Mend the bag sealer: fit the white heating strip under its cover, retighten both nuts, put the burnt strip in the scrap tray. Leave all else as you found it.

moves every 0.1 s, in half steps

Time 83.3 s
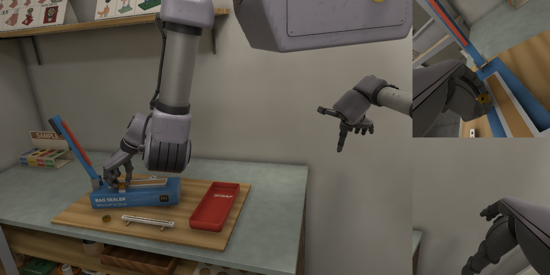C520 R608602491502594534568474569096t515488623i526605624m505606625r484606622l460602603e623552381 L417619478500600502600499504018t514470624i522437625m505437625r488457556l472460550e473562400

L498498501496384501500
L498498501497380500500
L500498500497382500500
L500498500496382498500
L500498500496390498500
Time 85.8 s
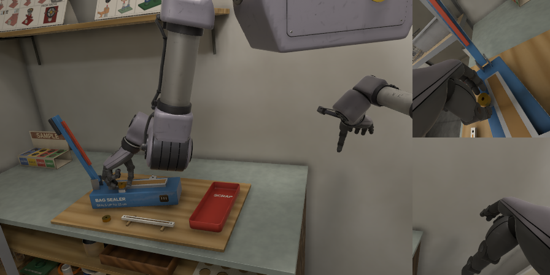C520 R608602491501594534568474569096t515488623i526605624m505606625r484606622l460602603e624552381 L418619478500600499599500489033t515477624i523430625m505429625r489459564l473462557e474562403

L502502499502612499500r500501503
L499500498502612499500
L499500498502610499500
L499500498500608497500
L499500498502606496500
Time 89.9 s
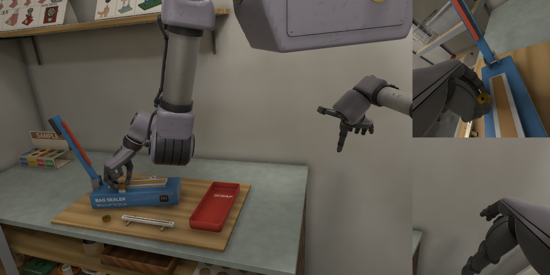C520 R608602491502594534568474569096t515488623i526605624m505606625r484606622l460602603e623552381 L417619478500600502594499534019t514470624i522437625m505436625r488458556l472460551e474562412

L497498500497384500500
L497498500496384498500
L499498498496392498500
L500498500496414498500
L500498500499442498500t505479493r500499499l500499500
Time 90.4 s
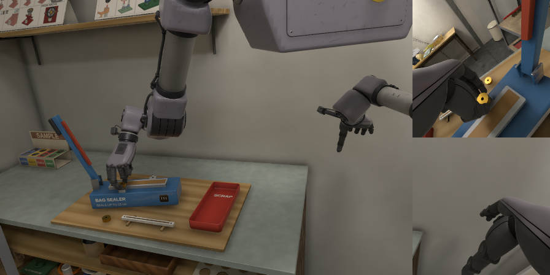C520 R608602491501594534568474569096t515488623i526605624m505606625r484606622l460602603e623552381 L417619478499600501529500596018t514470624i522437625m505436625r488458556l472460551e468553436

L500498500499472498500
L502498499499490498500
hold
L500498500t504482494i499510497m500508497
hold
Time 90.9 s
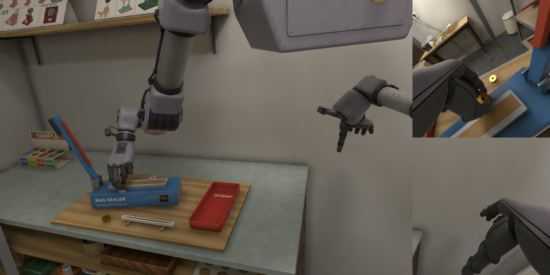C520 R608602490502594534568474569096t515488623i526605624m505606625r484606622l460602603e623552381 L417619478499600500517500599019t515470624i522437625m505437625r488457555l472459551e467551439

hold
hold
hold
L500496500500506500500t502489497i499506498m500505498
L501496502500514500500t500498500i500501500m500501500
L501498502500532500500t500501500i500499500m500499500
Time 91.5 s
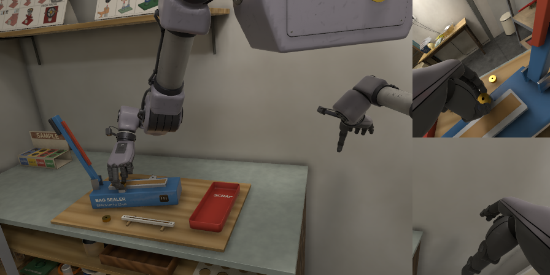C520 R608602490502594534568474569096t515488623i526605624m505606625r484606622l460602603e623552381 L417619478500600500521500598020t516471624i522436625m505436625r488457555l472459551e467552438

L500498503500552500500
L501500502500580500500t500501499i500500499m500499499
L501500502500600500500t500501500i500500499
L502502499500608500500t500504500i500496500m500497500
L502500499500610500500i500496500m500496500
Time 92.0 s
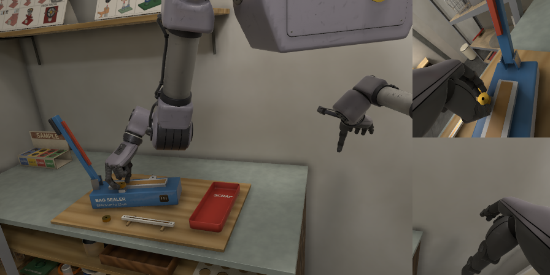C520 R608602490502594534568474569096t515488623i526605624m505606625r484606622l460602603e623552381 L417618479500600500579500561025t516473624i522433625m505433625r488457555l472459551e474560421

L502500499500614500500
L502500499502614499500i500499500r500502504l500502504
L500502497502614499500t499501500r500503506l501503505
L499502498502612499500r500503507l501502506
L500502497502614499500r500501506l500501504
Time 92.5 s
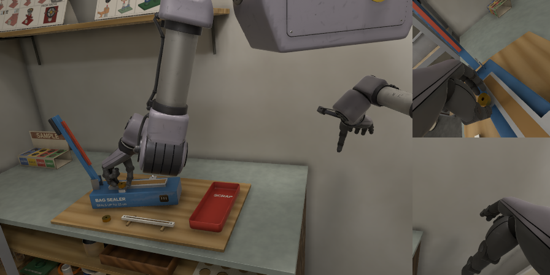C520 R608602490501594534568474569096t515488623i526605624m505606625r484606622l460602603e624552381 L418619479500600499594499467031t515476624i523430625m505430625r489460561l473462556e470561394

L500500497502612499500r500500504l500500503
L499500498502612499500
L497500500503610498500r500500501l500500501
L496498498502606496500r500500501
L496500498500600497500
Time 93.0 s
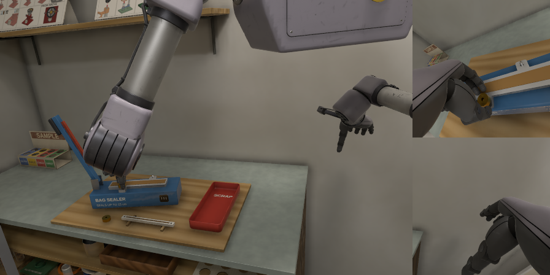C520 R608602490501594534568474569096t515488623i526605624m505606625r484606622l460602603e624552381 L418619478499600499524500403032t515476624i523430625m505430625r489460566l473462559e451549381

L497500500500596497500
L497500500500596497500
L497498500499600498500
L498496501499606496500
L500496503499598496500
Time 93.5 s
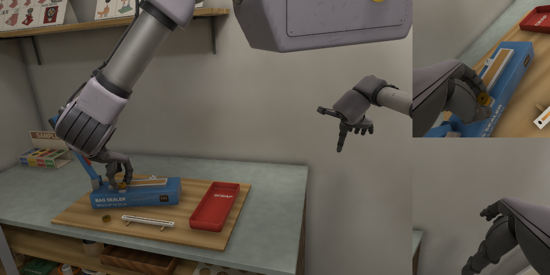C520 R608602490502594534568474569096t515488623i526605624m505606625r484606622l460602603e623552381 L417619478498600500441499419032t515476624i523430625m505430625r489460566l473462559e438542394

L500496503499582496500
L502498499498554497500
L502498499498528497500
hold
hold
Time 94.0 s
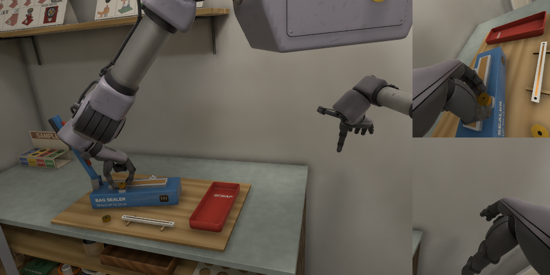C520 R608602490502594534568474569096t515488623i526605624m505606625r484606622l460602603e623552381 L417618478500600500413500451032t515476624i523430625m505430625r489460566l473462559e439543408

hold
hold
hold
L500502500
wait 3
L500500500500498500500t500498500i500502500m500502500
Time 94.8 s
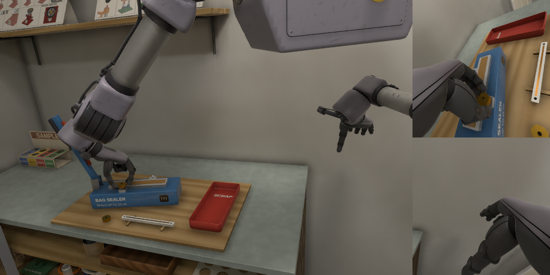C520 R608602491501594534568474569096t515488623i526605624m505606625r484606622l460602603e623552381 L417619478500600500413500451032t515476624i523430625m505430625r489460566l473462559e439543408

Lt500496500i500503500m500504500
L499500498500496500500i500503500
L500500500500496500500t500497500i500503500m500504500
L500500500500492500500t500497500i500503500m500504500
L500500500500486500500i500503500m500504500
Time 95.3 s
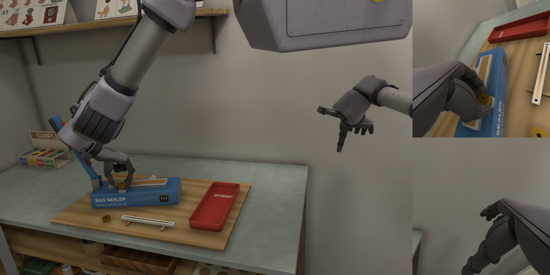C520 R608602491501594534568474569096t515488623i526605624m505606625r484606622l460602603e623552381 L417619478500600500416500446023t515473624i522434625m505435625r489460566l473462559e439543407

L502500499500476500500t500502500i500501500m500504500
L502500499500464500500t501495499i500501500m500502499
L499502498500444500500t502488497i500504499m500504498r500500497l500500498
L499502498500428500500t502482495i499507498m500506497
L500502497501414502500m500507497r500500497l500500497
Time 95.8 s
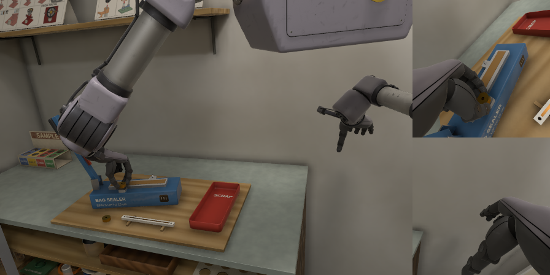C520 R608602491501594534568474569096t515488623i526605624m505606625r484606622l460602603e624552381 L417619478500600499447499415019t515470623i522436625m505436625r489460563l473462557e438542394

L502500499501404502500i499508498m500509497r500500497
L503500500501400502500t502486496r500500497l500500498
L501500502501404502500r500500497l500500498
L501500502501402502500r500499497l500500498
L500500500501396502500
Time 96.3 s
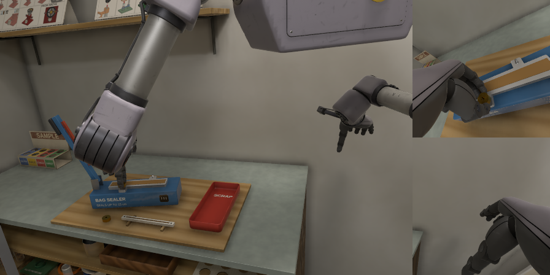C520 R608602490502594534568474569096t515488623i526605624m505606625r484606622l460602603e623552381 L418619478501600499530499405019t515470624i522436625m505436625r488459559l473462554e449548381

L501500502501392502500r500499498l500499498
L501500502500394503500
L500500503498392501500r500499498l500499498
L498500501498390501500
L498500501498392501500
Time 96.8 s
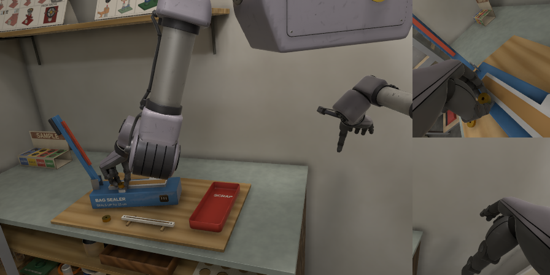C520 R608602490502594534568474569096t515488623i526605624m505606625r484606622l460602603e623552381 L417619478501600501595499468019t515470624i522436625m505436625r488458556l473461552e468560391

L500500500498392501500r500499499l500499499
L500500500498394501500
L498500501497392502500
L498500501496390501500
L500500500497390500500
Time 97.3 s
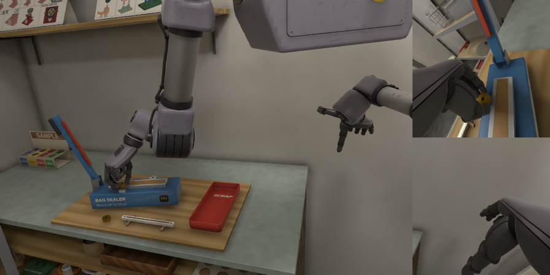C520 R608602491502594534568474569096t515488623i526605624m505606625r484606622l460602603e623552381 L417619478500600501582499557019t515471624i522436625m505437625r488457555l472460551e474561416

L500498500497392500500
L500498500497392500500
L500498500497408500500
L500498500499426498500
L500494500499456498500
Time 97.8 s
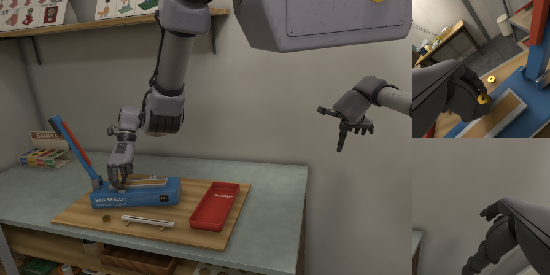C520 R608602490501594534568474569096t515488623i526605624m505606625r484606622l460602603e624552381 L417619478499600501518499598019t515471624i522436625m505437625r488457555l472460551e467552437

L500488500499480498500
L500486500499502498500
L500484500499516498500
L500484500500530500500
L502480499500540500500
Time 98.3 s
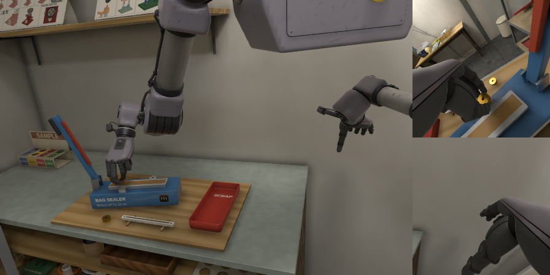C520 R608602491501594534568474569096t515488623i526605624m505606625r484606622l460602603e624552381 L417615478500600500528500596019t515471624i522436625m505437625r488457555l472460551e467553436

L502482499500538500500
L500488500500528500500
L500494500500516500500
L500498500
hold
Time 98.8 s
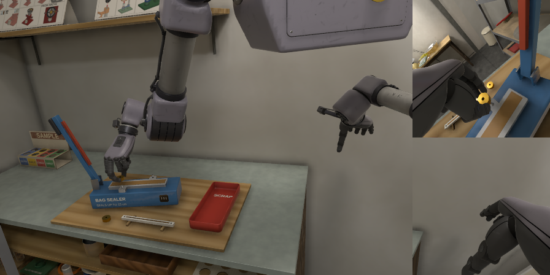C520 R608602490502594534568474569096t515488623i526605624m505606625r484606622l460602603e623552381 L417612478500600500545500589019t515471624i522436625m505437625r488457555l472460551e469556431

hold
L496494498500506500500
L488490494500514500500
L473490487500528500500
L459492480500542500500
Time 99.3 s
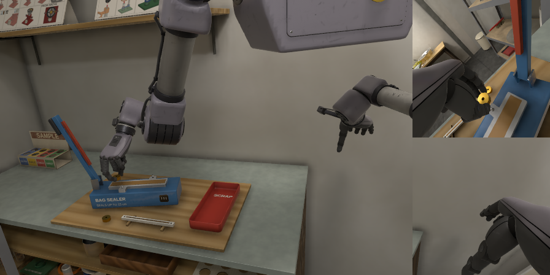C520 R608602491501594534568474569096t515488623i526605624m505606625r484606622l460602603e624552381 L413611477500600500557500582019t515471624i522436625m505437625r488457555l472460551e468556428

L443502472500560500500
L429512467500574500500
L422528463501584502500
L419542460501588502500
L430560464500578500500
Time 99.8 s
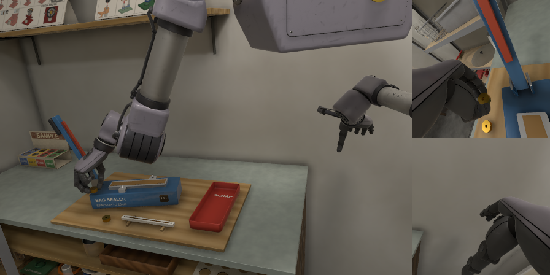C520 R608602490501594534568474569096t515488623i526605624m505606625r484606622l460602603e624552381 L395617468500600499596500529019t515471624i522436625m505437625r488457555l472460551e459557406

L443574472502564499500
L463576482503542500500
L479570488503524500500
L492556496
L497542500
